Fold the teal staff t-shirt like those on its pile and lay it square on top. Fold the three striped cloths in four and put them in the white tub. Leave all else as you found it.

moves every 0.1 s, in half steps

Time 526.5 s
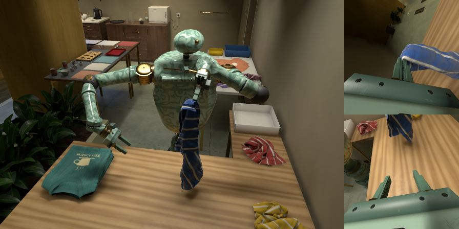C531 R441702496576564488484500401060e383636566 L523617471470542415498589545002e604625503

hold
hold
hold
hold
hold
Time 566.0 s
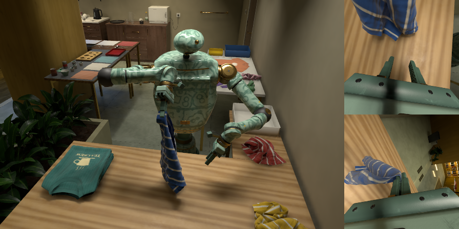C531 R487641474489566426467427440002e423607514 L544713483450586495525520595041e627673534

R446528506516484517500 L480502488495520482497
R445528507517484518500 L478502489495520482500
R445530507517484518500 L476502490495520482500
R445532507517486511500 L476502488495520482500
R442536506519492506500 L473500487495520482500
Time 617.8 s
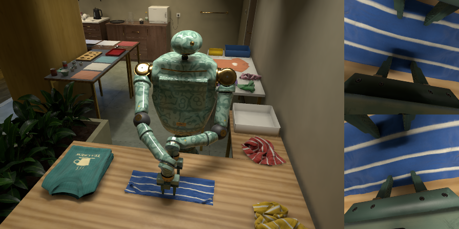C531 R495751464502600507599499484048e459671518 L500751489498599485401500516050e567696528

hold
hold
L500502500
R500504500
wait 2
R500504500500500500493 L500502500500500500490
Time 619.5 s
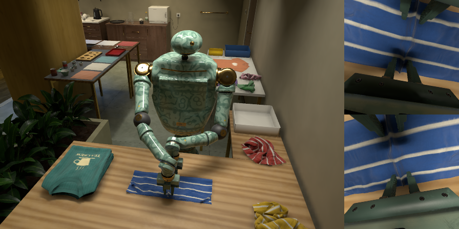C531 R495751464501600506599500484028e459671518 L500751489497599484401500516028e567696527

R498504501502500499493 L503502501500500500493
hold
L500502500
hold
R501504502500500500492 L500502500500500500493
hold
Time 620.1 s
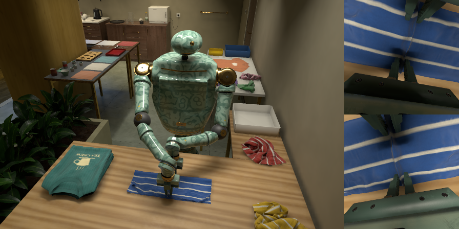C531 R495751464501600507599500484014e460671518 L500751489497599484401500516014e567697528

hold
hold
R499504503500500500493 L500502500500500500493
R499504503500500500493 L500502500500500500493
R498502501500500500495
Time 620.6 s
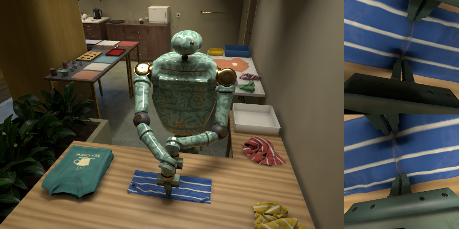C531 R495751464501600506599500484002e459671518 L500751489497599484401500516006e567697528

hold
hold
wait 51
R501480502 L502480499
R501458502 L502458499
R498444501 L500446500
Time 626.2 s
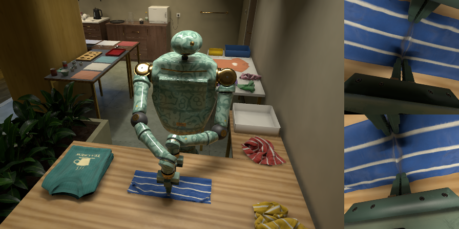C531 R495746464501600506599500484002e456671518 L500745489497599484401500516006e568697528

R498444501e474478489 L498444501
R500444500e477474487 L500444500
R501448502 L500450500
R499468503 L500470500
hold
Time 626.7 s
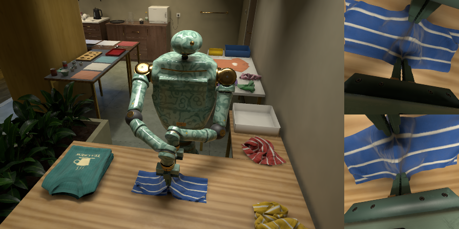C531 R495734464501600506599500484002e449666516 L500733489497599484401499516006e565696528

hold
hold
hold
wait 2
R502510499 L501510502
R504522500 L501522502
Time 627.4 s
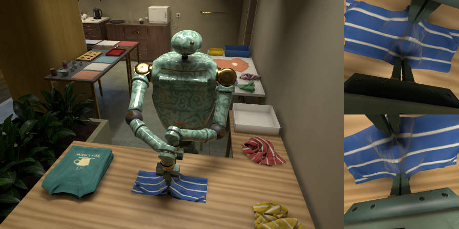C531 R495735464501600507599500484002e450666516 L500734489497599485401500516006e565696528

R504526500 L501528502
R504526500 L501528502
R504524500 L500526500
R504522500 L500524500
R503514501 L502514499
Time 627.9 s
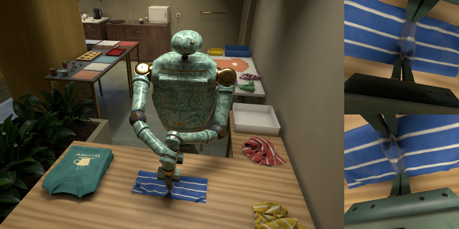C531 R496742464501600507599500484002e454668517 L500742489497599484401500516006e567696528

L501504502
hold
R498500501
R498500501500500500528 L500500500
R498502501
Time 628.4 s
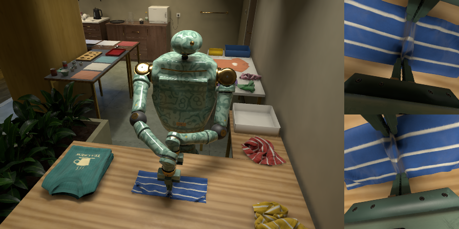C531 R496743464501600507599500484002e455669517 L500743489497599485401500516006e567696528

R500504500500500500540
R498508501500500500526
R499514503500500500516
R497522504
R497524504
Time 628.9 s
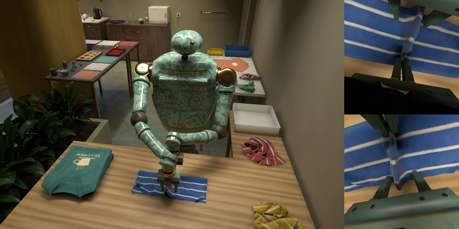C531 R495746464501600507599500484058e456670517 L500743489497599484401500516006e567696528

R499520503
R501514502
R500508500
hold
hold
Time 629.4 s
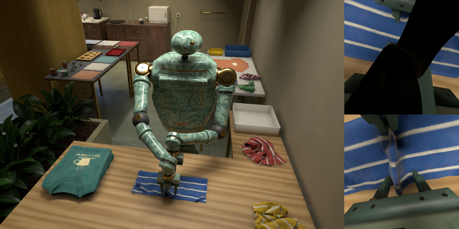C531 R495750464501600507599500484058e458671518 L500743489497599484401500516006e567696528

R501498502500500500488
hold
hold
R500500500
R500500500500500500488
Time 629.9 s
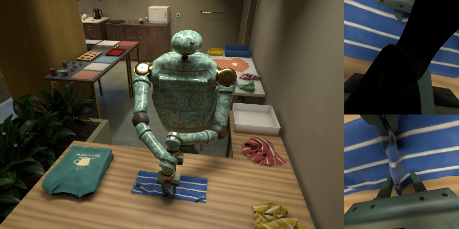C531 R495750464501600507599500484046e458671518 L500743489497599484401500516006e567696528

hold
R500498500500500500488
R500496500
R501496502500500500490
R501496502
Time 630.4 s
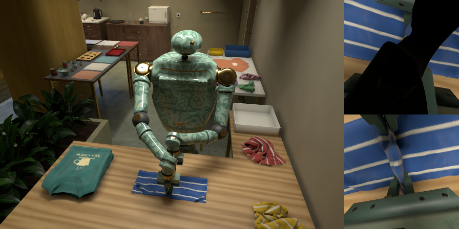C531 R495749464501600507599500484012e458671518 L500743489497599484401500516006e567696528

R500494500500500500494
R500494500500500500494
R501494502
hold
R500498500
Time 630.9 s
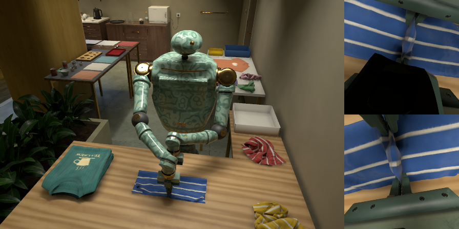C531 R495748464501600507599500484004e457670518 L500743489497599484401500516006e567696528

hold
hold
hold
R501468502 L498468501
R503436501 L498438501e488496495
R500422500 L496424502
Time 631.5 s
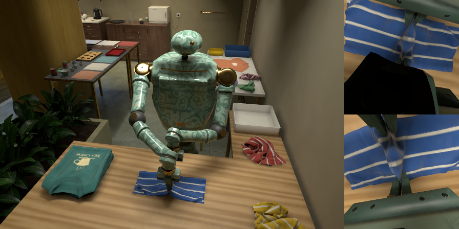C531 R496739464501600506599500485004e453669517 L500734489497599484401500516006e566696528

R500424500 L498426501
R501426502 L501426502
R499424503 L501424502e472490494
R499424503500502500500 L499424503e488478465
R498422501502504499500 L497420499500502500500e517450416
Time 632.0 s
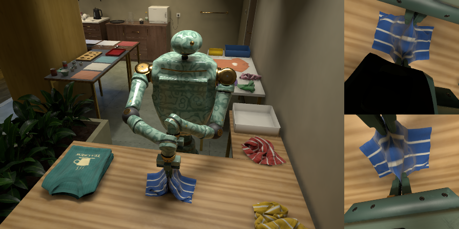C531 R496719464502600506599499484004e446661514 L499714490497599484401499517006e561694525

R498422501503504501500 L499420498500506500500e539420382
R498422501501506502500 L504422500502506499500e542402383
R497428504500508500500 L508428502502506499500e533400405
R497432506502510499500 L507432505502508499500e524406426
R496442505502512499500 L509442504502512499500e519420447
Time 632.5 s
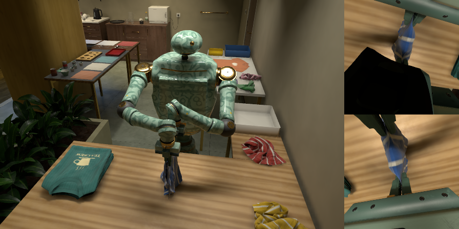C531 R495699465502600507597500476004e441651511 L501694490496599484403500524006e569671499

R496450505500516500500 L510450502501516497500e518432461
R494456506499522498500 L512456498501522497500e516442471
R490458507500528496500 L514458497501528497500e518448474
R490464507500532496500 L514462497500532496500e519456481
R490466507500534496500 L516466496500534496500e521460484
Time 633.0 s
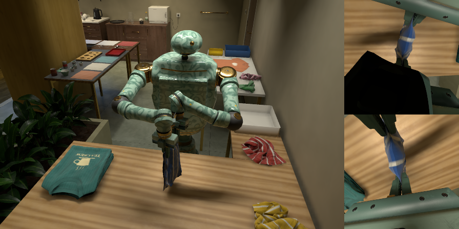C531 R493688466506600505589497454004e436643510 L504683489495599485412503547006e574655491

R491470509498532496500 L518470495498534496500e520464487
R491474509498532496500 L518474495498532496500e519468490
R494478510497532495500 L513476495497530495500e518470491
R494480510497528495500 L512480493495528496500e515472494
R494482510498528496500 L512482493495528496500
